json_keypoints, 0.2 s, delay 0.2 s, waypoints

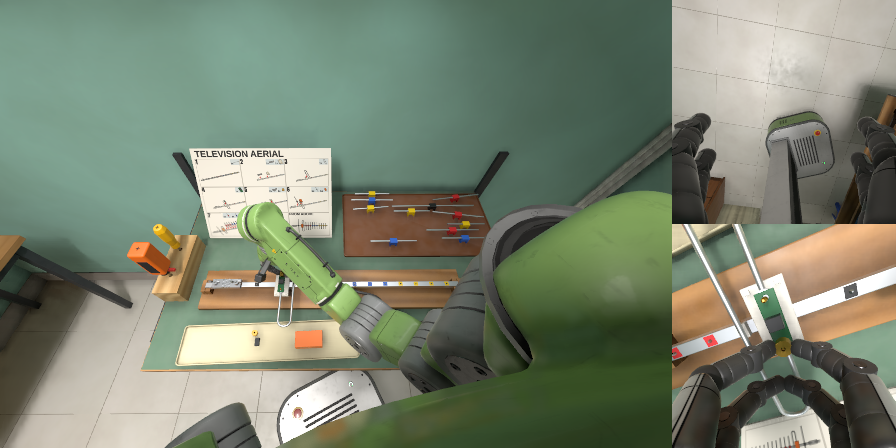R 461 -33 77, 5 -5 -100, 68 73 0, 10, tips 18 -13 147, 18 13 146, -18 6 144, -18 -6 144. L 20 541 134, 0 0 -100, 96 -28 0, 126, tips 18 74 147, 18 -74 147, -18 -74 147, -18 74 147. Base. Head -25 55. Camera 97 -29 774, 52 -24 -82, -42 -91 0
{"right": {"points": [454.6, -27.7, 196.8, 450.7, -44.6, 77.1, 471.4, -22.3, 77.1], "thumb": [17.8, -13.2, 146.5], "index": [18.4, 13.3, 146.0], "middle": [-18.4, 5.7, 144.2], "ring": [-18.4, -6.0, 144.2]}, "left": {"points": [19.6, 540.7, 254.3, 89.6, 520.5, 134.2, -50.6, 561.6, 134.4], "thumb": [18.4, 74.0, 146.6], "index": [18.4, -74.1, 146.5], "middle": [-18.4, -74.1, 146.5], "ring": [-18.4, 74.1, 146.5]}, "base": [0.0, 0.0, 0.000], "head": [-0.436, 0.961]}

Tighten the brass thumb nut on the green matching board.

{"right": {"points": [456.3, -23.4, 196.8, 459.6, -43.0, 77.1, 469.7, -9.2, 77.1], "thumb": [18.2, -15.9, 147.1], "index": [18.4, 15.6, 146.3], "middle": [-18.4, 8.1, 144.6], "ring": [-18.4, -8.4, 144.5]}, "left": {"points": [19.3, 540.8, 254.2, 89.6, 520.5, 134.3, -50.5, 561.9, 134.1]}, "base": [0.4, -0.1, -0.001]}
